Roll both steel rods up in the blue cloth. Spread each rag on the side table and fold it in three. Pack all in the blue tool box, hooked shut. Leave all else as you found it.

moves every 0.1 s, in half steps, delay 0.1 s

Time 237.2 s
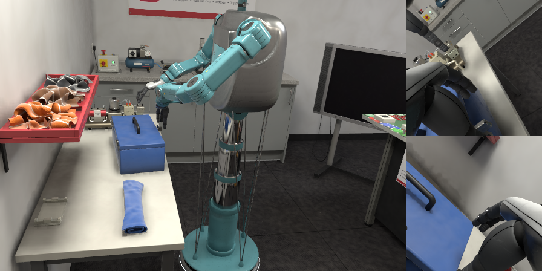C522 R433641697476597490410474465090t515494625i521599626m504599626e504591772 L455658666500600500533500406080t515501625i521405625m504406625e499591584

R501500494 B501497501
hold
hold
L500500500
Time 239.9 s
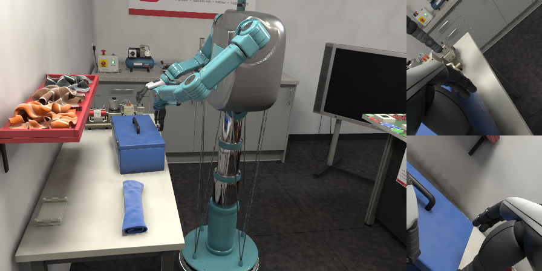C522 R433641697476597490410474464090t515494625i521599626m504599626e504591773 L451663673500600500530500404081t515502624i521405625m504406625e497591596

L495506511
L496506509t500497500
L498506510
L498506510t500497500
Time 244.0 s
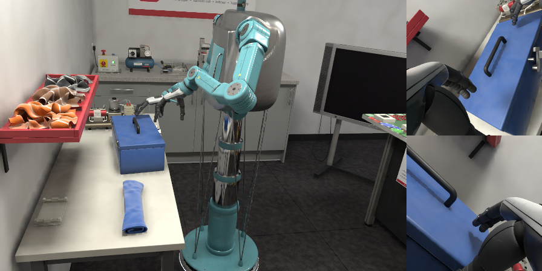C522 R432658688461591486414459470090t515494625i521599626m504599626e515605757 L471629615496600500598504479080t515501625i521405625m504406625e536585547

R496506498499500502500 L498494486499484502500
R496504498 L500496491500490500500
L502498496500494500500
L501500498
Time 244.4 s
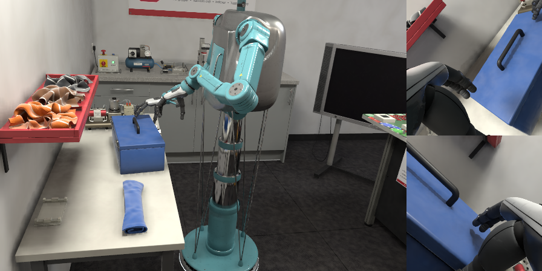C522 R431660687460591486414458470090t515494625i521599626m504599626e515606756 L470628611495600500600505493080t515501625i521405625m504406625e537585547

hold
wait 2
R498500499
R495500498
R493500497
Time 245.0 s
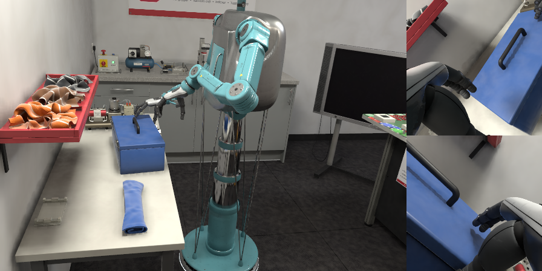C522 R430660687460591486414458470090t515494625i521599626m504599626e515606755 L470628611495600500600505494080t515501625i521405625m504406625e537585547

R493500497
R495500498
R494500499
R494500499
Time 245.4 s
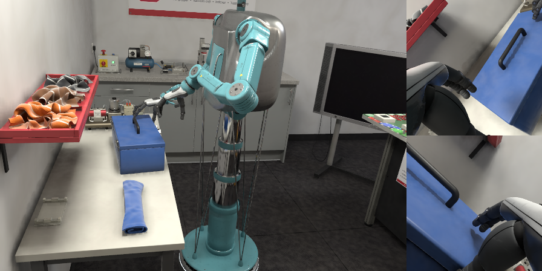C522 R429660686460591486414458470090t515494625i521599626m504599626e514607755 L470628611495600500600505494080t515501625i521405625m504406625e537585547

hold
R495500498
Rt500501500
R496500498
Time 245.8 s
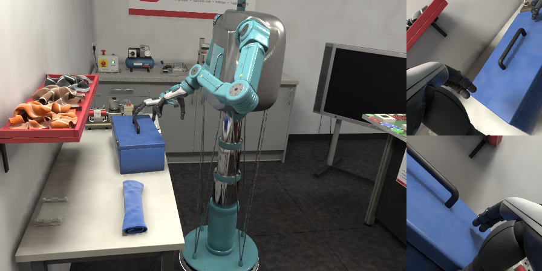C522 R428660686460591486414458470092t515493624i521599626m504599626e513607754 L471628611495600500600505494080t515501625i521405625m504406625e537585547

R502500501t501503500
R502500501t501504500
Rt501504500
hold
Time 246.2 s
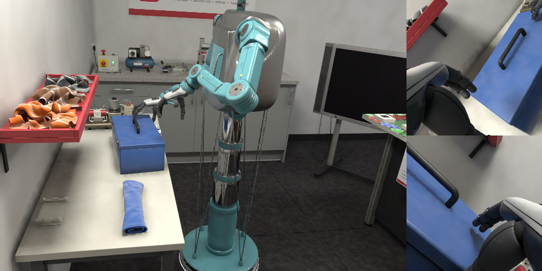C522 R428660686460591486414458470091t515493624i521599626m504599626e513607754 L470628611495600500600505494080t515501625i521405625m504406625e537585547

Rt500503500
Rt500504501
R498498499
R498494499
R498490499
R498488499
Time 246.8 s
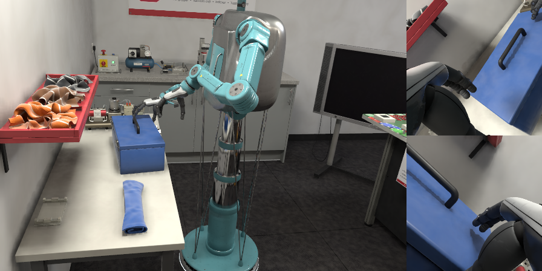C522 R428660686460591486414458470091t515493624i521599626m504599626e513607754 L471628611495600500600505494080t515501625i521405625m504406625e537585547

R498486499
R496484498
R495480498t500506502
R492478499
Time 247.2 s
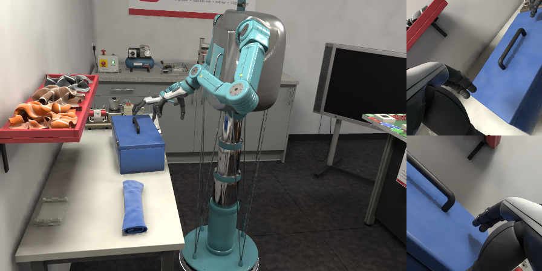C522 R428657686460591486414458470092t515493624i521599626m504599626e513606755 L471628611495600500600505494080t515501625i521405625m504406625e537585547

R490474498
R488472497t500509502
R487468494t500511502
R487470494t500511502
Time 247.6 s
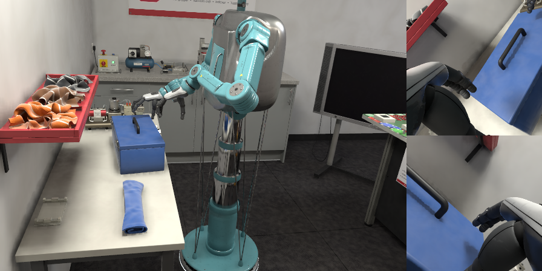C522 R427652686460591486414458470094t515490624i521599626m504599626e511605757 L471628611495600500600505494080t515501625i521405625m504406625e537585547

R493480497t500500499
Rt500495499
hold
hold
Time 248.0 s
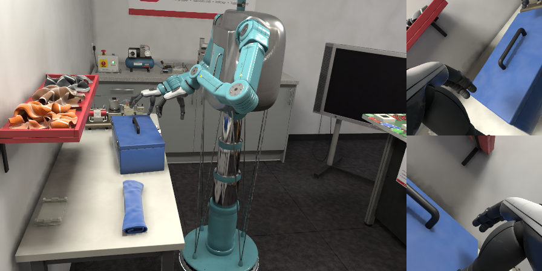C522 R425648685460591486414458470086t515498625i521599626m504599626e508604758 L470628611495600500600505494080t515501625i521405625m504406625e537585547

R500500500
L494500504500498500500t500495500i500507500m500505500
R502498501 L483500508500496500500t500489500i500513500m500511500
R504498502 L469500515499494502500t500489500i500513500m500512500
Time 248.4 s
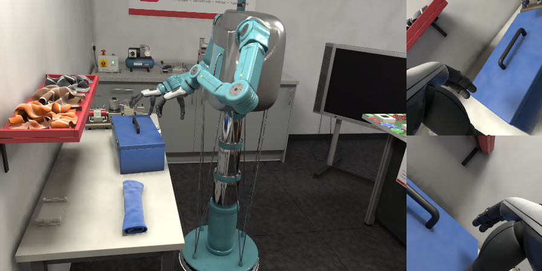C522 R425648685460591486414458470090t515495624i521599626m504599626e508604758 L470628611495600500600505494079t515500625i521407625m504406625e537585547

R504498502500498500500 L457502523499490502500t500489500i500513500m500512500
R505498502500496500500 L447504531499488502500t500490500i500505500m500506500
R507500503500496500500 L439506534501486503500t500492500i500505500m500505500
R507500503500496500500 L437508538501484503500t500498500m500504500
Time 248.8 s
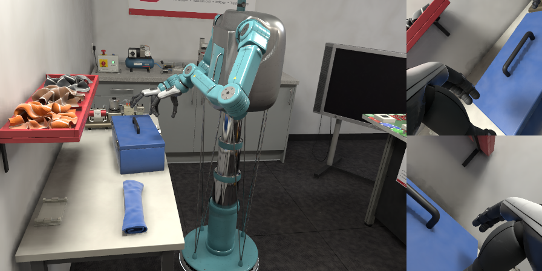C522 R426647686460591485415458469090t515495624i521599626m504599626e509603759 L462628616494600500600506501050t515487625i521422625m504420626e529591554

R507500503 L439512539498484504500t500502500i501500500m500501500
R507500503500496500500 L441512540498486504500t500495499i500504500m500503499
R507500503 L443514540500486504500t500498500i500501500m500501500
R509500504500498500500 L442516542500488504500t500495500i500503500m500503500e455508557
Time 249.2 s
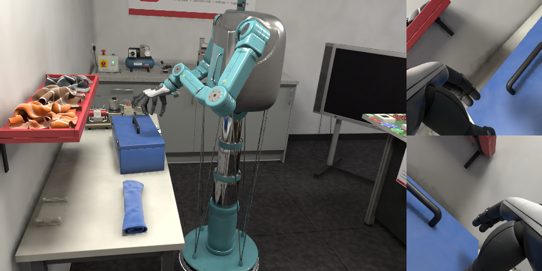C522 R427647686461591485416458467090t515495624i521599626m504599626e509602761 L449630624492600499599508512045t515484625i521424625m504423625e519596567

R509502504500498500500 L440520546500492504500t500501500i500499500m500500501
R508504506 L440526548499494506500
R507504505500498500500 L446534548499494506500t500501500m500499500
R507506503 L456538540498494505500
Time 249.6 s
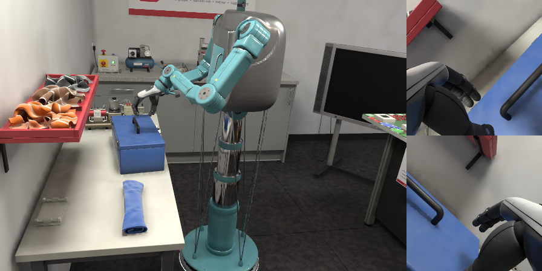C522 R429648687461591484416458466090t515495624i521599626m504599626e511602762 L436635633490599498598511519041t515481624i521425625m504425626e510598580

R508510501500498500500 L471544526500494504500
R506512501500498500500 L484548517500496504500
R504514500500498500500 L492550509
R502512501500498500500 L496544505499498502500
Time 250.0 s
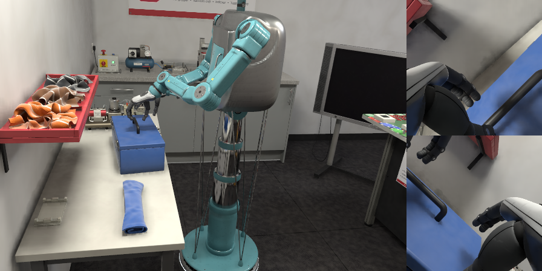C522 R431649688461591483417458464090t515495624i521599626m504599626e512602763 L429644639487599497596513523042t515482624i521425625m504424626e507599590

R500510500 L499534502
R500506500 L500520500
Le497496497
hold
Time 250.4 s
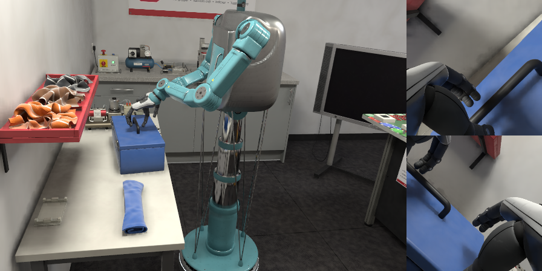C522 R431651688461591483417458464090t515495624i521599626m504599626e512602762 L428651640486599496596514524042t515482624i521425625m504424626e508600593

L500500500
hold
hold
Lt500497500i500502500m500503500
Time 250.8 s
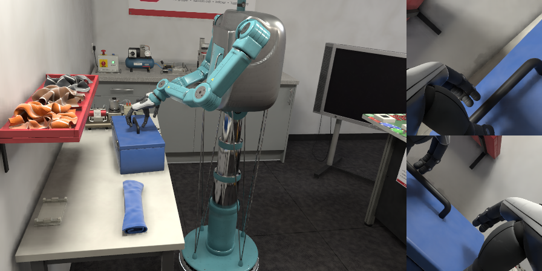C522 R431652688461591483417458464090t515495624i521599626m504599626e513602762 L428651640486599496596514524042t515482624i521425625m504424626e507600593

Lt500495500i500504500m500505500
Lt500495500i500504500m500505500
Lt500495500i500504500m500505500
Lt500496500i500504500m500505500
Lt500496500i500504500m500505500
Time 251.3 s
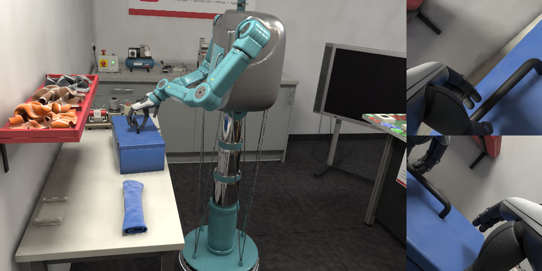C522 R431651688461591483417458464090t515495624i521599626m504599626e513602762 L428651640486599496596514524032t515476624i521429625m504430626e507600593

Lt500496500i500504500m500506500
Lt500496500i500504500m500506500
Lt500496500i500504500m500506500
Lt500496500i500504500m500506500
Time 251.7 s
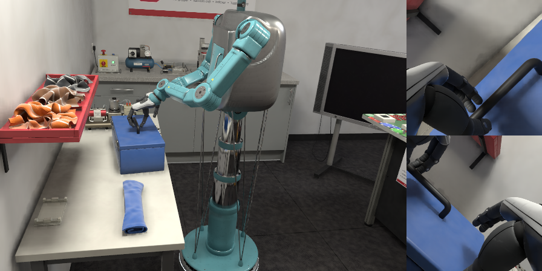C522 R431651688461591483417458464090t515495624i521599626m504599626e513602762 L428651640486599496596514524023t515472624i521433625m504436626e507600593

Lt500496500i500504500m500506500
Lt500495500i500504500m500506500
Lt500495500i500505500m500501499
Lt499500500i500505500
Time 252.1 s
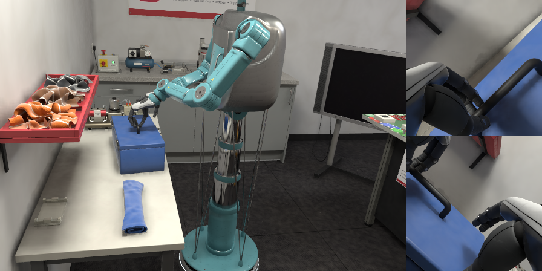C522 R431651688461591483417458464090t515495624i521599626m504599626e513602762 L428651640486599496596514524012t516468625i521439625m504442626e507600593

Li500503500
Lt500491497i500504498m500506498
Lt501483495i499508497m500508498
Lt502478492i499512495m500509497
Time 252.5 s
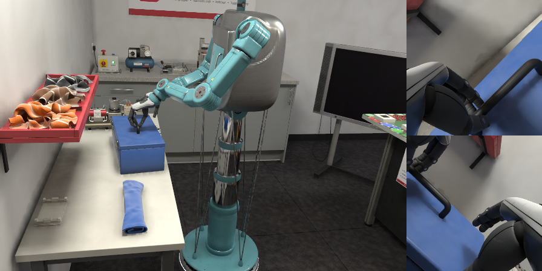C522 R431652688461591483417458464090t515495624i521599626m504599626e513602762 L428651640486599496596514524010t515467624i521441625m504442625e507600593

hold
Lt502480493m501509496
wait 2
L498496499
L496494498
L495490498
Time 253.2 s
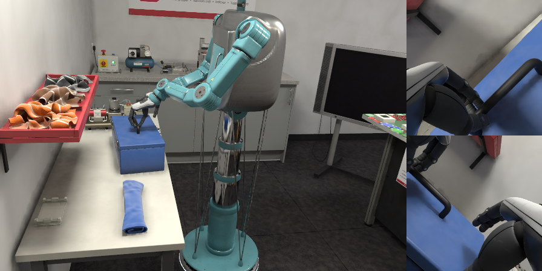C522 R431652688461591483417458464090t515495624i521599626m504599626e513602762 L428651640486599496596514524008t515465624i521441625m504443626e507600593

L493484497
L488478497
L486476496
L485476495
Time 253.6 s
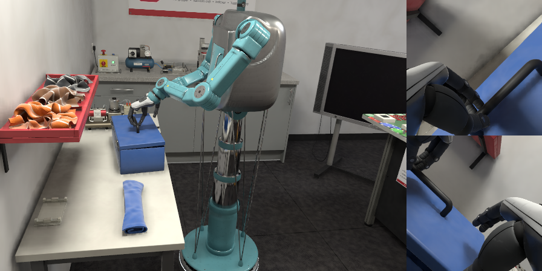C522 R431651688461591483417458464090t515495624i521599626m504599626e513602762 L427649640487599496596514524008t516467625i520443625m504444626e507599592

L485478495
L483480495t501478491i500505498m500504498
L488492497t501489496i500504499m500502500
L495494498t502489496i500506498
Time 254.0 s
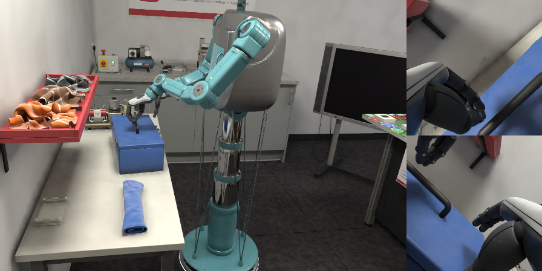C522 R431652688461591483417458464090t515495624i521599626m504599626e513602762 L424645639486599496596514524000t515456622i520447623m504450623e505598592

L504500502t500503503i501499502m500500502
L504502502t500502502i500499502
Lt500500502i500501502
Li500504500
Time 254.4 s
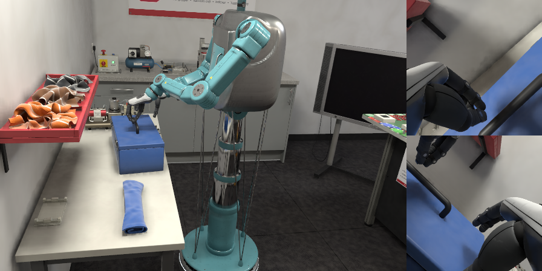C522 R431651688461591483417458464090t515495624i521599626m504599626e513602762 L425645639486599496596514524000t515459624i521446625m504450625e505598592

Lt500494498i500504498m500502499
L502500501t500492497i500504498
L503498503501500498500t500502499i500495500m500494501
L506496507502498496500t500517500i500488500m500481502
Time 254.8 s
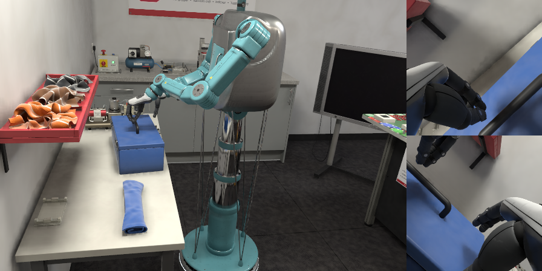C522 R431651688461591483417458464090t515495624i521599626m504599626e513602762 L425645639486599496596514524000t515457624i521447625m504450625e505598592

L506494511502498495500t500524501i501476501m500477501
L508498512502496495500t500521500i500482500m500485499
L506506511501496494500m500490499
L506516507
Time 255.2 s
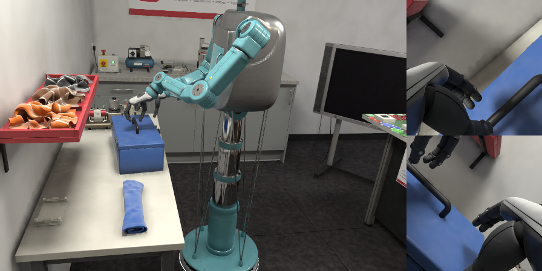C522 R431651688461591483417458464090t515495624i521599626m504599626e513602762 L426645641490599498596510526036t515479624i522426626m504429625e504598594

L505522504502498496500t500502500
L503526503502498495500
L501524503
L500522500501500498500
